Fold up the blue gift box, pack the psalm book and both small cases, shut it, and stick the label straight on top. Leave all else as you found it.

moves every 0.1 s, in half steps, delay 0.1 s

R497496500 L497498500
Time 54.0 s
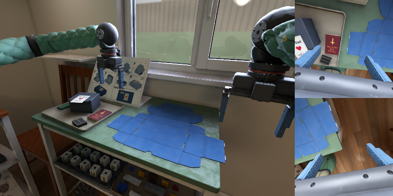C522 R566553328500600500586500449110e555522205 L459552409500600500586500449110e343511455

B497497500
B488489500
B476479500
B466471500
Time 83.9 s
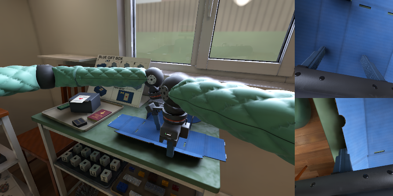C522 R522587340500600500540500592000e573520226 L521592392524597489459500409089e382542410

hold
hold
R498494501
R500492503
R503484510
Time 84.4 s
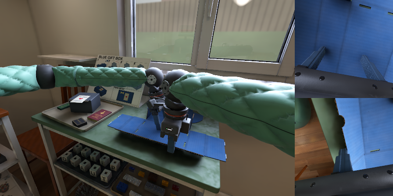C522 R522585341500600500540500592000e573519227 L521592392524597489459500409089e382542410

R508474522502500499500
R512472534509500495500e498488520
R517474543518500491500
R519484549522500490500
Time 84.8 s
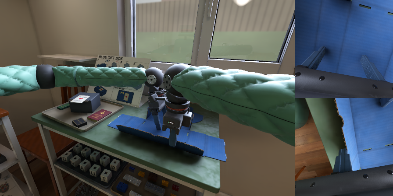C522 R524581346502600504540496592000e573518229 L521592392524597489459500409089e382542410

R521496552521500491500
R520510551515500493500
R518522545
R516532539
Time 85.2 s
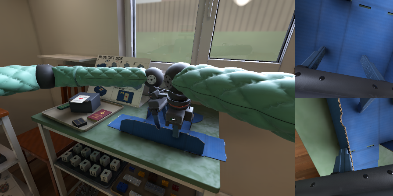C522 R529581357507598516539482590000e573518231 L521592392524596489459500409089e382542410

R511534530e498512530
R508534522e499512524
R504530515e499514518
R503528510e498514520
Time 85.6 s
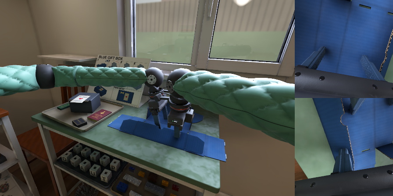C522 R531585362508598516539482590000e572519236 L521592392524596489459500409089e382542410

R501522504498500501500e499510511
R493496485497500503500e501500494
R482468461493500503500
R472466436487500506500
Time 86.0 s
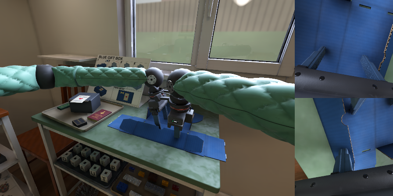C522 R530585360507599515539483590000e572519236 L521592392524596489459500409089e382543410

R466476419485500507540
R481496415487500506540
R499508416490500503540e503506443
R521516424493500503540e503508433
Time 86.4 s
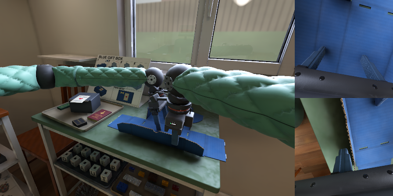C522 R526582344503600506540493591008e573519227 L521592392524597489459500409089e382542410

R534516434493500503532
R551520446493500503500
R561520467494500502500
R552514502
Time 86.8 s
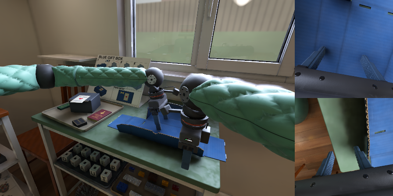C522 R535586332500600502540498592050e573521213 L521592392524597489459500409089e382542410

R533504535497500500505
R518496552e503496554
R507496551500500500507e501492553
R493496549
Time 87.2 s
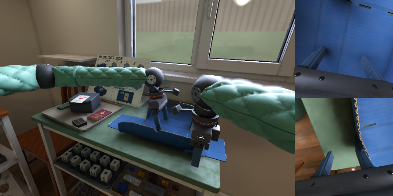C522 R542588338500600500540500592062e573521216 L521592392524596489459500409089e382542410

R482496551502500499504
R472498548
R467498545500500500491
R463498543
